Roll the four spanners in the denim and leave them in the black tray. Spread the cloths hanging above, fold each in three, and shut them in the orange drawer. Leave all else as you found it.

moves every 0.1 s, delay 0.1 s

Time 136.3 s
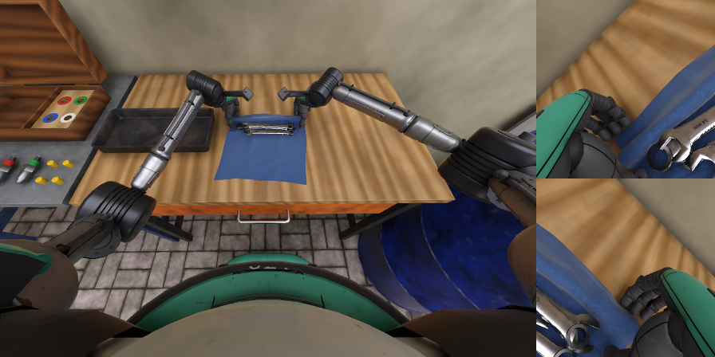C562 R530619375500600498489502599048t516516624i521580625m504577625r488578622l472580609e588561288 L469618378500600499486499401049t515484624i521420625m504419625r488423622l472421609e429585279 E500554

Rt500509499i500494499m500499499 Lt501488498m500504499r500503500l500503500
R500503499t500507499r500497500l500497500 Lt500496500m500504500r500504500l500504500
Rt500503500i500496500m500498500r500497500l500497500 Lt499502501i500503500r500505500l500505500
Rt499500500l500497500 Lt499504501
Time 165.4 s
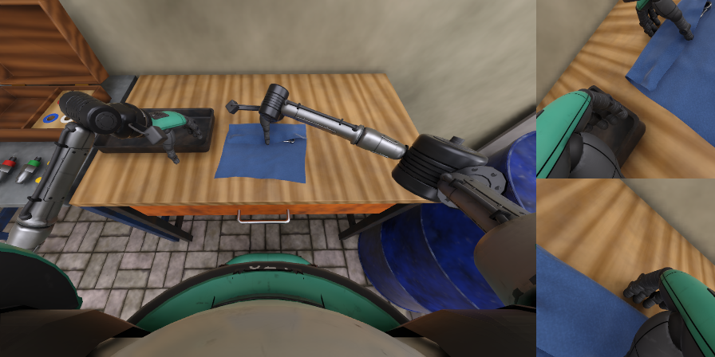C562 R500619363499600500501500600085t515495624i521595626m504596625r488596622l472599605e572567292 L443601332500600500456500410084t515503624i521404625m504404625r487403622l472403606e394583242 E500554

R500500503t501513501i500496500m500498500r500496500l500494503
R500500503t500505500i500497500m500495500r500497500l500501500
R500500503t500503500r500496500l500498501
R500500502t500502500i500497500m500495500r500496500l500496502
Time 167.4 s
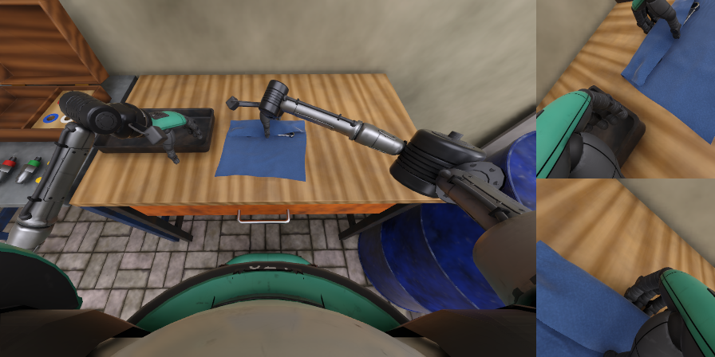C562 R500619366499600500501500600052t515512624i521578625m504578625r488576622l472577609e571566293 L443601332500600500456500410084t515503624i521404625m504404625r487403622l472403606e394583242 E500554

Rt501510500r500496500
Rt500507500i500496500r500496500l500497500
Ri500497500m500497500r500496500l500496500
Rt500501500
Ri500498500r500497499
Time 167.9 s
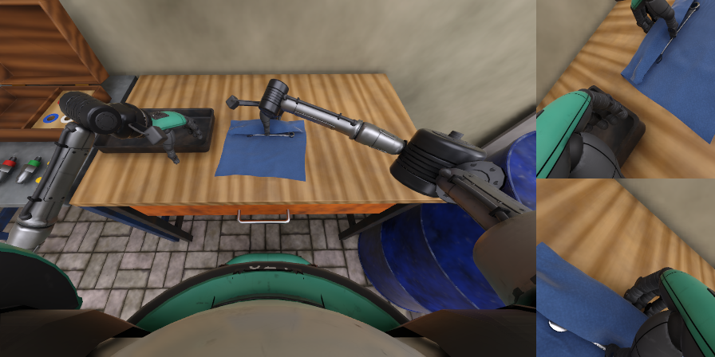C562 R500618366499600500501500600042t515518624i521574625m504575625r488571622l472572609e571566293 L443601332500600500456500410084t515503624i521404625m504404625r487403622l472403606e394583242 E500554

Rt500501500r500497499l501499500
hold
Rt500501500i500501500m500501500r500502500l500503500
R500503500t500499500i500504500m500503500r500507500l500508500
Ri500505500m500504500r500509500l500509500
Rt500498500l500507500
Rl500503500
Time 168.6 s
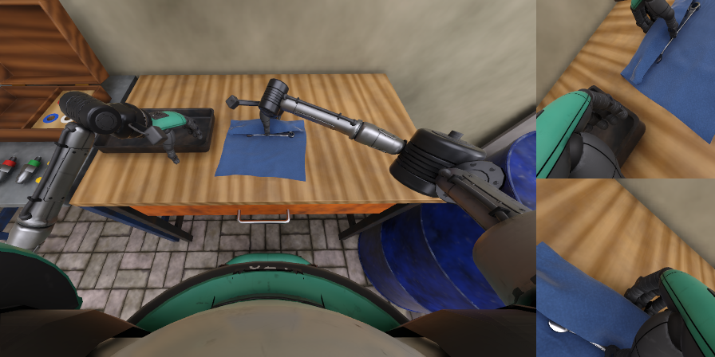C562 R500618367499600500501500600045t515516624i521577625m504577625r488576622l472578609e571566293 L443601332500600500456500410084t515503624i521404625m504404625r487403622l472403606e394583242 E500554

Rt500502500i500499500r500497500l500497500
Rt500507500i500497500m500498500r500494500l500494500
Rt501511499i500495500m500497500
Rt501513499i500494500m500497500
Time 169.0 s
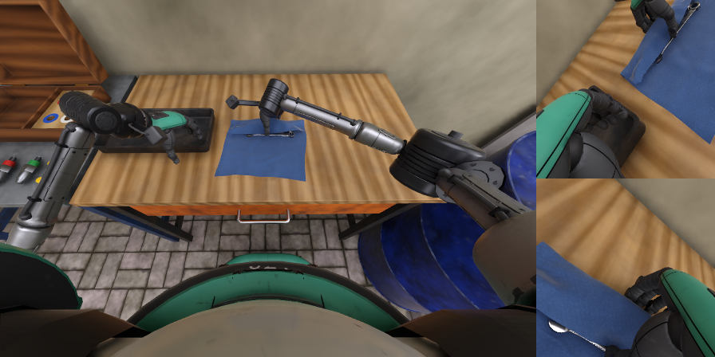C562 R500618367499600500501500600045t515517624i521577625m504578625r488576622l472577609e571566293 L443601332500600500456500410084t515503624i521404625m504404625r487403622l472403606e394583242 E500554

R501503501t501516497i500492499m500496499r500498500l500498500
Rm500495499r500498500
R501503502t501519496i500490498m500494499r500497500l500498500
Rt502520495
hold
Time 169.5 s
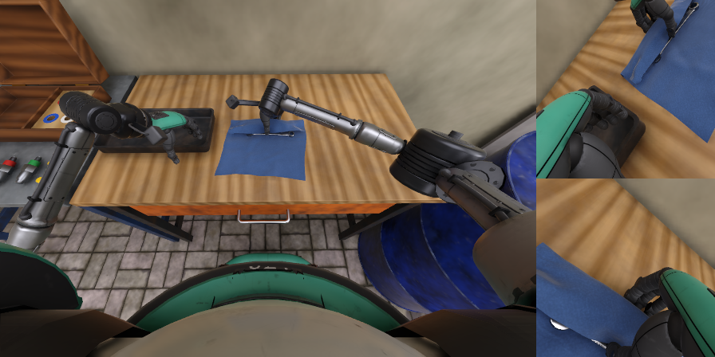C561 R500618367499600501501499600040t515520624i521574625m504575625r488572622l472574609e571566293 L443601332500600500456500410084t515503624i521404625m504404625r487403622l472403606e394583242 E500554

R500503501t501520496m500495499l500499500
Rt501519496i500492499
Rt501518496r500498500
Rt501517496l501499500
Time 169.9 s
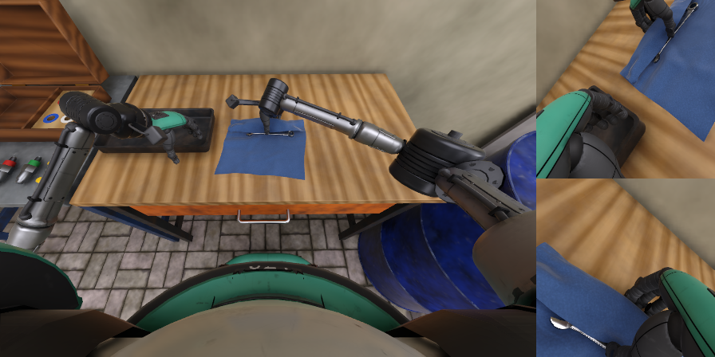C562 R500618367499600501501499600039t516520624i521574625m504575625r488571622l472572609e570566293 L443601332500600500456500410084t515503624i521404625m504404625r487403622l472403606e394583242 E500554

Rt500516497i500493499
Rt500515497i500494499
Rt500514498m500496500
R501503500t500508499i500499500m501500500r500502500l500504501
R501502500t500496500i500507501m500507501r500511500l500510501
R501501500t499487500i500513501m500512501r500515499l500516500
R501499500t499485500i500513500m500511500r500512499l501510499
R500496500t499486499i500507499r500507499l500505499
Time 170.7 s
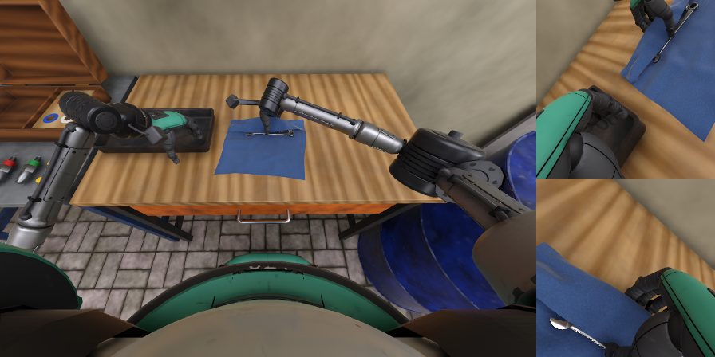C562 R500618367499600501501499600050t516517625i521581626m504582626r487581622l472583610e570566293 L443601332500600500456500410084t515503624i521404625m504404625r487403622l472403606e394583242 E500554

R500494500t500495500r500503500l500502499
R500495500t501500500
Rt500502500
hold
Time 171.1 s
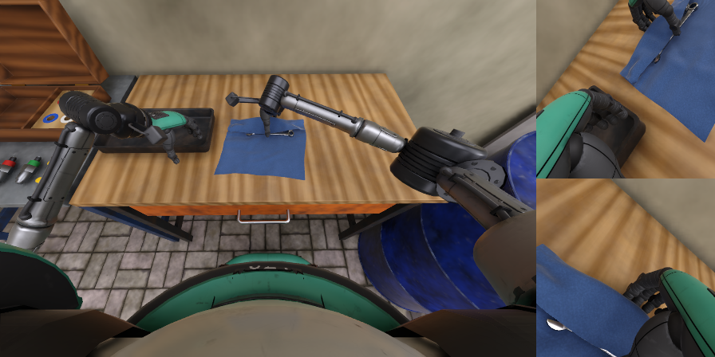C562 R500616367499600500501500600068t515505624i521588625m504588625r487588621l473586610e571565293 L443601332500600500456500410084t515503624i521404625m504404625r487403622l472403606e394583242 E500554

Rl499504499
R499499499 Lt500496500i500503500m500503500r500502500
R499494499 L502501500500499500500t500494500i500506500m500505500r500504500l500504502
R500487499 L505501500500498500500t500494500m500505500r500504500l500507503
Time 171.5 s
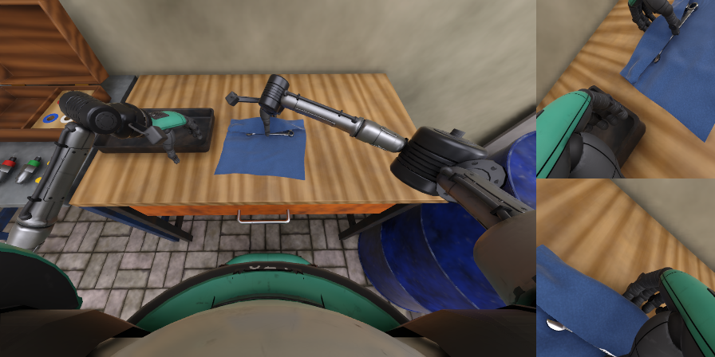C562 R500616367499600500501500600067t515506624i521588625m504588625r487588622l473589609e571565293 L443601332500600500456500410080t515500624i521406625m504405625r487404622l472403606e394583242 E500554

R501481499 L508502499500497500500t500495500i500506500m500505500r500504500l500502501
R501481498499500499500 L510503499500496500500i500502500m500501500r500506500l500504501
R501486496 L511503499500496500500t500489500i500506500m500503500
R503494493 L512503500500496500500t500498500i500502500m500501500
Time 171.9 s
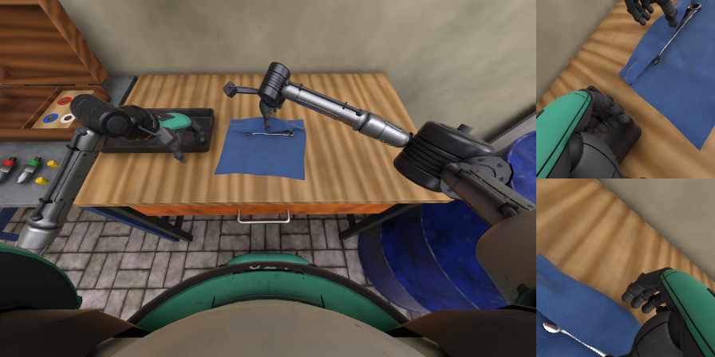C562 R500609366500600500501500600067t515506624i521588625m504588625r487588622l472590609e571563294 L447602332500600500461500408068t515494624i521412625m504410625r487411622l472409609e396585242 E500554

R506499488 L512503499501497500500t500502500i500500501m500502500
R510500484500499500500 L512502499501497500500t500504500i500498500
R512500480 L512502498500497500500l501501501
R515501477e523501491 L512502498500497500500
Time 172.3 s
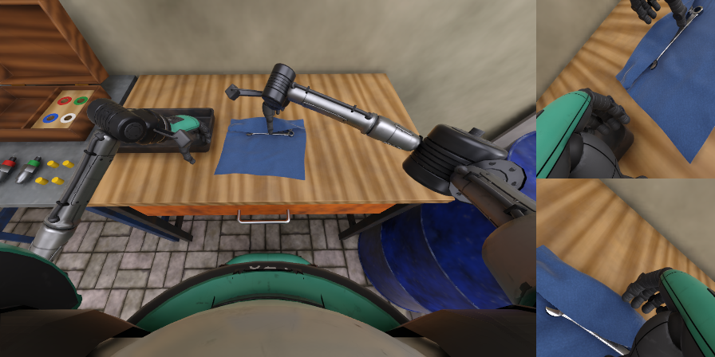C562 R503608361500600500500500600067t515506624i521588625m504588625r487588622l472590609e576564293 L451603331500600501465501406066t515493624i521413626m504412625r487412622l472410609e399587243 E500554

R516501474500499500500 L512502498500497500500l501500500
R517500473 L511502499501497500500l500499500
R518500471500499500500 L511503498501497500500
R518500471 L511503498500497500500
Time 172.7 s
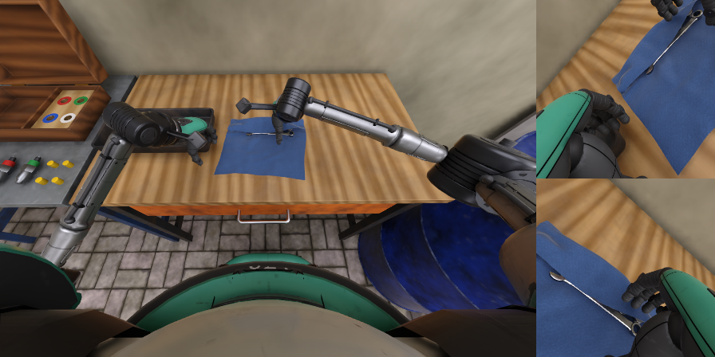C562 R510608350500600501499499600067t515506624i521588625m504588625r487588622l472590609e586564288 L456604331500600501470501405066t515493624i521413625m504412625r487412622l473410609e402589244 E500554

R517500471 L511503498500497500500
R515500472500499500500 L510504498
R513501473 L510505498501498500500
R510502475e516496488 L510506498501497500500
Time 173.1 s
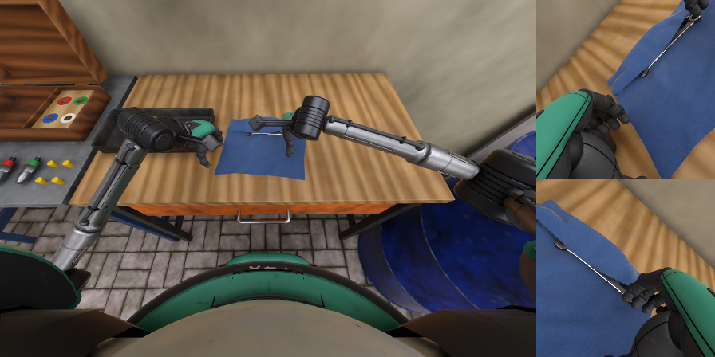C562 R517608338500600502498498600067t515506624i521588625m504588625r487588622l472590609e595565281 L461606330500600502473502404066t515493624i521413625m504412625r487412622l473410609e404591245 E500554

R509506476500499500500e514497489 L510509498
R508509478 L509512499500498500500
R506513479 L507514499500498500500
R505512482500499500500 L507512499
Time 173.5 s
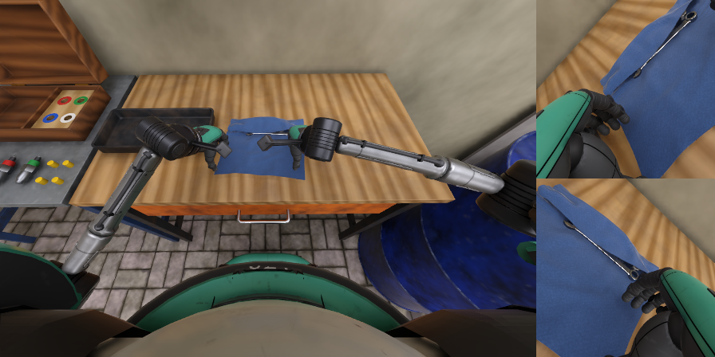C562 R520611328500600502497498600067t515506624i521588625m504588625r487588622l472590609e602564275 L465610329500600502477502403066t515493624i521413625m504412625r487412622l473410609e407593244 E500554

R504512486 L506511498501499500500
R503509489 L504509499
R501505494 L502505499
hold
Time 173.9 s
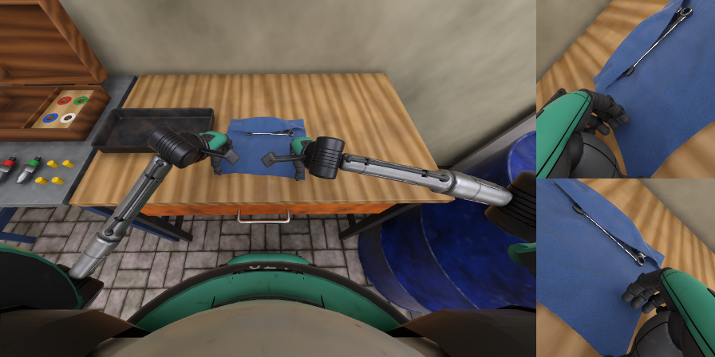C562 R522615323500600503496497600067t515506624i521588625m504588625r487588622l472590609e605566271 L467614329500600503478503403066t515493624i521413625m504412625r487412622l473410609e409594242 E500554

R500500500
hold
R500500500 L500500500
R501503500 L500503500
R501506500 L500506500
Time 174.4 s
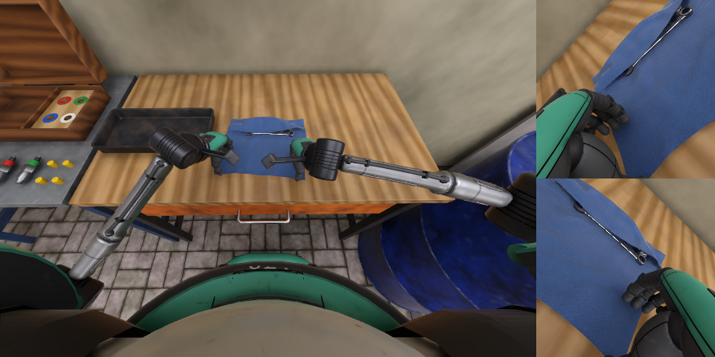C562 R522615323500600502496498600067t515506624i521588625m504588625r487588622l472590609e605566271 L467614329500600503478503403066t515493624i521413625m504412625r487412622l473410609e409594242 E500554

R501508500500499500500 L500508500499499499500
R500507500 L500507500
R500504500 L500504500
hold
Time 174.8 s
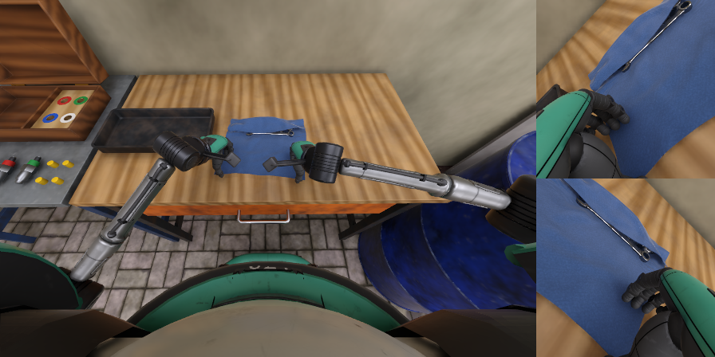C562 R522618323500600502496498600067t515506624i521588625m504588625r487588622l472590609e605567270 L467617329501600502479502402066t515493624i521413625m504412625r487412622l473410609e409594241 E500554

hold
R500501500t501500500 L500500500
R500502500 L500501500
L500503500
Rt501501501 L500503500
R500503500 L500504500
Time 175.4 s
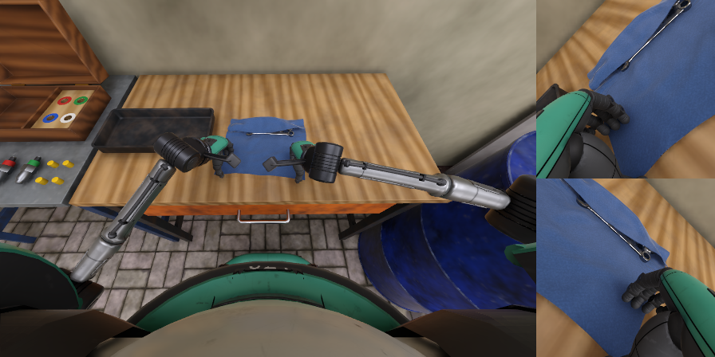C562 R522618323500600502496498600067t514506624i521588625m504588625r487588622l472590609e605567270 L467618329501600502479503402066t515493624i521413625m504412625r487412622l473410609e409594241 E500554

hold
hold
L500503500
Rt502501500
R500503499
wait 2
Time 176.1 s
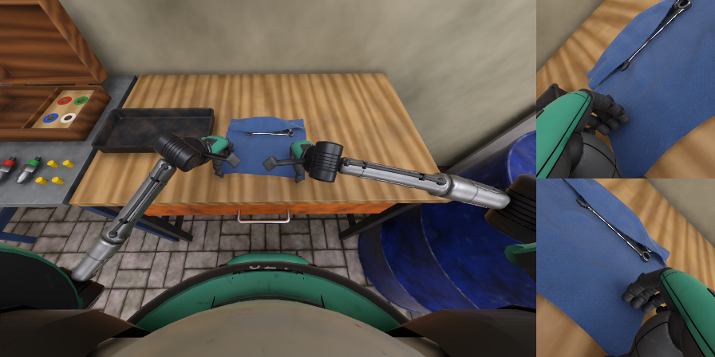C562 R522618323500600502495498600066t514506625i521588625m504588625r487588622l472590609e605567271 L467618329501600502479502402066t515494624i521413625m504413625r487412622l473410609e409594241 E500554

R500502500t502500500
hold
Lt500501501
Rt502500500
R500503500499500500500
L500503499499500500500
R500503500499500499500t502500500 Lt501501500
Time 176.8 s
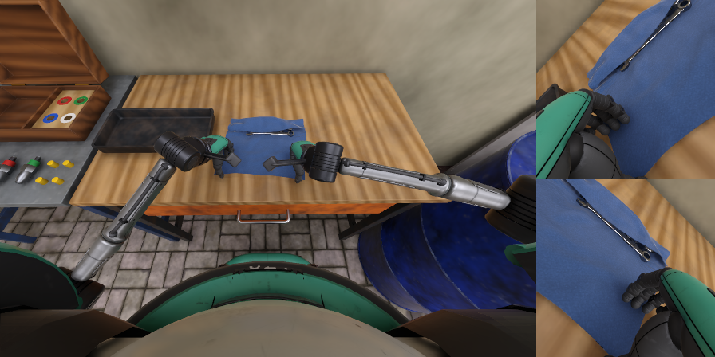C562 R522618323500600501495499600066t515506624i521588625m504588625r487588622l472590609e605567270 L467618329501600502479502402066t515494625i521413625m504412625r487412622l473410609e409594241 E500554

L500503500
hold
Lt501501499
hold
hold
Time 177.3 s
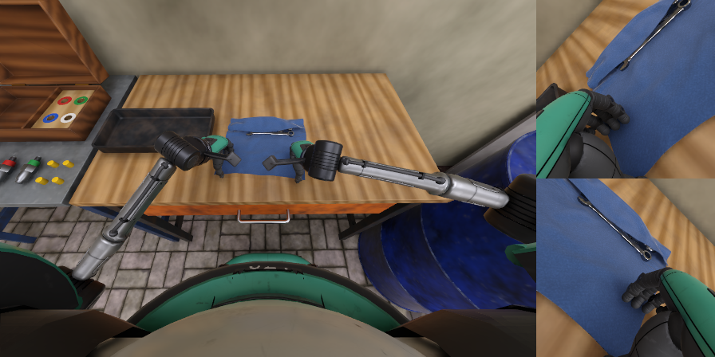C562 R522618323500600501495499600066t515506624i521588625m504588625r487588622l472590609e604567271 L467618329501600501479501402066t515494624i521413625m504413625r487412622l473410609e409594241 E500554

Rm499499501
Lm500500501
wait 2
R500503500t500503500i500497500m500499500r500495500l500495500 L500503500t500497500i500502500m500501500r500505500l500504500
R500503501t500508500i500495500m500498500r500493500l500494500 L500503501t500492500i500504500m500502500r500506500l500506500
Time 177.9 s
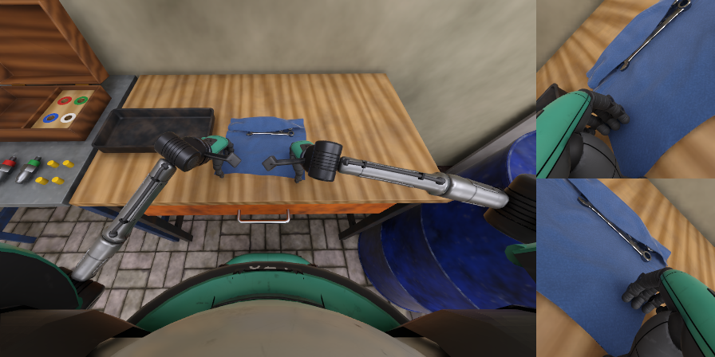C562 R522618323500600501495499600066t516506624i521588625m504587625r487588622l472589609e604567271 L467618329501600502479502402066t515494624i521413625m504413625r487413622l473411609e409594241 E500554

R500503503t500515499i500492500m500496499l500495500 L500503502t500484500i500507500m500504500
Rt501524498i500488500m501493500r500497500l500498500 L501503503t501475498i500512500m500507500r500503500l499502499
R501503504t501524496i500488499m501492499r500496500l500497500 L501503503t501475496i500512499m500508499r500503500l499502499
R501503504t501514498m500493499r500493500l500494500 L501503503t502478495i500513498m500510499r500507500l500506500
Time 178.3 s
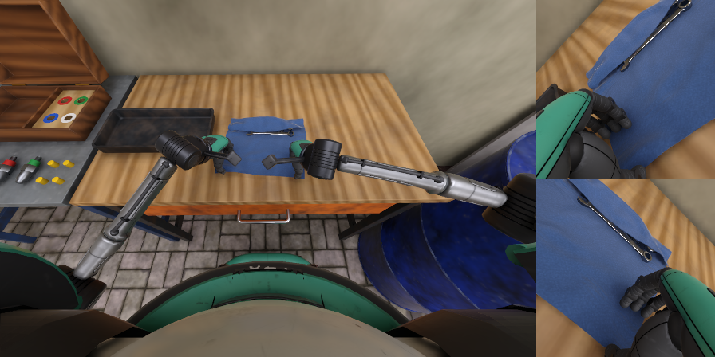C561 R522619324500600501495499600042t516523623i521577625m504582625r487581622l472583609e604567271 L467618330501600501479502402041t516476623i521422625m504418625r488419622l472417609e410594242 E500554

R500503503t500503500i500494500m500493500r500491500l500491500 L500503502t500492498m500509499r500509500l500509500
R500502502t499497502m500495501r500492500l500492500 L500503502t500501501i500505500m500506500r500509500l500508500
R500503502t499496502i500499501r500496500l500496500 L500503502t499505502r500505500
R500503502t499493501i500502500m500500501r500501500l500501500 L500503502t499510503i500497501m500499501r500499500l500499500
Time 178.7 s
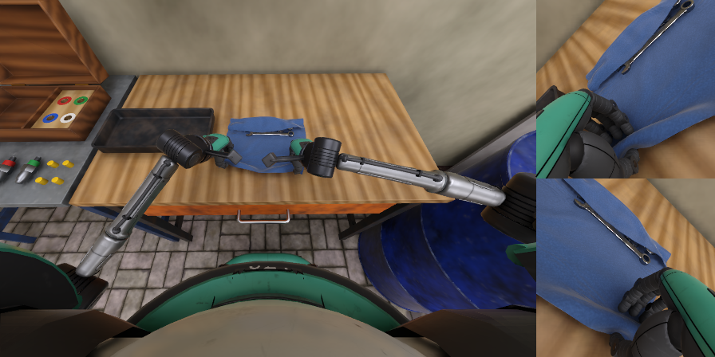C562 R522619325500600501495499600028t516529623i521571625m504575625r487571622l472573609e604567271 L467618331501600502479502402020t516465621i521432624m504428624r488429622l472427609e410595242 E500554

R500503502t499492501m500500501r500503500l500503500 L500503502t499512503i500495501r500497500l500497500
R500503503t499492501i500504500r500503500l500503500 L500503503t499512502i500494501m500498501r500497500l500497500
R500503503t500497501i500501501r500498500l500498500 L500504503t499509501i500497501m500501501r500501500l501500500
R501504503t500503500i500498500m500501500r500495500l500495500 L500504502t499508501r500501500l500501500
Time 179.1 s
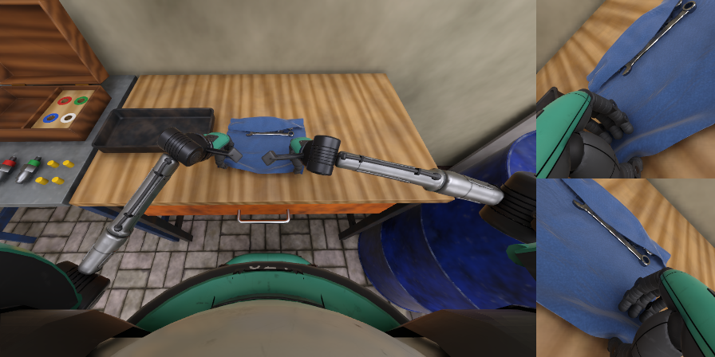C562 R522619326500600501495499600033t515524623i521573625m504573625r487574622l472575609e603567272 L467618333502600502479502402031t516474623i521429625m504427625r487427622l472425609e411595244 E500554

R501504502t501512498i500494499m500498499 L500504502t499502501i500502501m500503501r500503500l500503500
R501503503t502521495i500490498m500496499 L501504502t500494500i500502500m499500500r500504500l500505500
Rt502523493i500489498m500495499r500499500 L500504502t501484497i500506499m500502499r500505500l500505500
R500502502t501512496m500495499r500497500l500497500 Lt502479495i500508498m500504499r500504500l500504500
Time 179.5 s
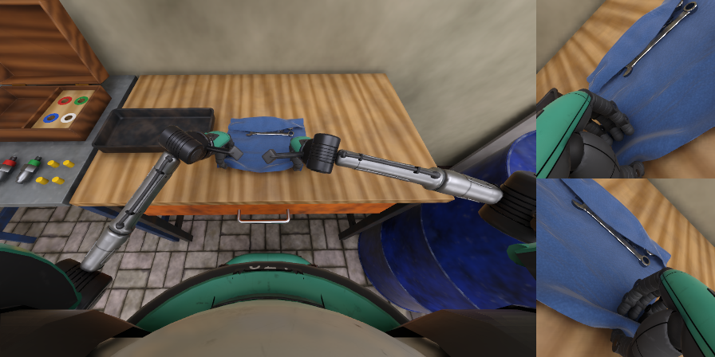C561 R522619327500600501495499600014t517539621i521565624m504570624r487569622l472571609e603567272 L468618333501600501479502402031t515476624i521431625m504429625r488431622l472429609e411595245 E500554

Rt499500501i500497500m500497500r500496500l500496500 L500504501t501485496r500503500l500503500
Rt499493504i500501501m500499501r500496500l500496500 Lt500498500i500502500r500503500l500503500
Rt499492504r500497500l500497500 Lt499505502i500499501r500503500l500503500
Rt499493502i500502501r500497500l500497500 Lt499507503i500498501m500500501r500503500l500503500
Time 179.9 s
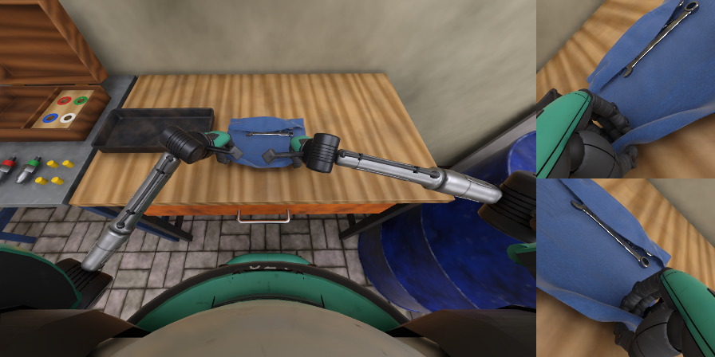C562 R522619327500600501495499600008t516541621i521562624m504566624r487564622l472566609e603567272 L468618334501600502479502402010t516460621i521437624m504434624r488435622l472433609e411595245 E500554

Rt499495502m500500501r500497500l500497500 Lt499506502
Rt499496501i500502501 Lr500502500l500502500
Rt500497501 Lt500503501i500498501
Rt500497501i500502501 Lt500503501m500500501
R500502501t500496501r500502500l500502500 L500503500t500504501r500499500l500499500
R500503502t499496501i500501501m500498501r500503500 L500503502i500500501m500502501r500498500l500498500
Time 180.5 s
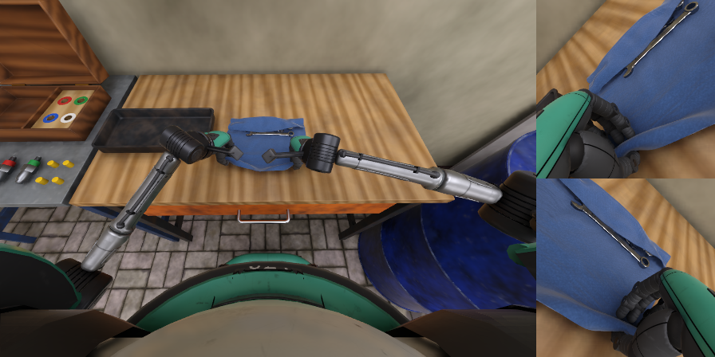C562 R522619328500600501495499600014t516535623i521563625m504566625r487561622l472563609e603567272 L468618334501600502479502402016t515466623i521437625m504434624r488438622l472436609e411595245 E500554

R500503503t500500501m500501500r500499500l501499500 L501503503t500499500m500499500r500501500l501500500
R500503503t501508498i500497499m500499499 L501503503t501490498i500504499m500501500l501502500
R501503504t502517495i500492498m500497499r500497500 L501503503t502479493i500508497m500504499
R501502504t502520493i500490497m500495499l500499500 Lt502477491i499510496m500506498r500502500l500502500
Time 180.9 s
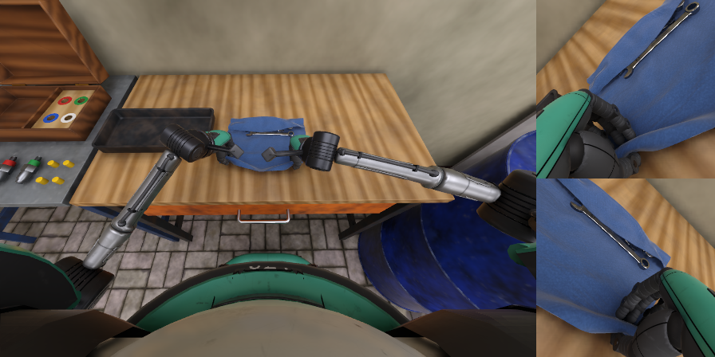C561 R522619328500600501495499600015t515534624i521562625m504565624r487561622l473563609e603567273 L468618335501600502479502402013t516465623i521439625m504435625r488438622l473436609e412595246 E500554

Rt501512495i500494498r500499500l500499500 L500502501t501486495i499507498l500502500
Rt500508497m500498500r500498500l500498500 L500501500t501491496r500502500
R500501500t500505498i499496499 Lt501493497i500506498m500500501
Rt500503499i499497499m500500501 Lt501496499i500506499r500502500l500502500
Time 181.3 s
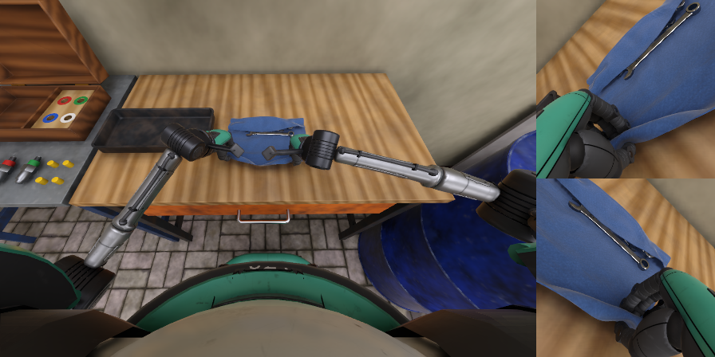C562 R522619329500600501495499600000t516544621i521558624m504561624r487559622l473561609e603567273 L468618335501600501479502402000t515455621i520441624m504440623r488440622l473439609e412595246 E500554

Rt501507498i500495499m500499500r500499500l500499500 Lt502492497i500507498m500501500
Rt502517492i500489496m500496498 Lt503482491i500513495m500505498
Rt503522489i499486495m500494498r500499500l500499500 Lt504478489i499515494m500506498r500501500l500501500
Rr500499500l500499500 Lr500501500
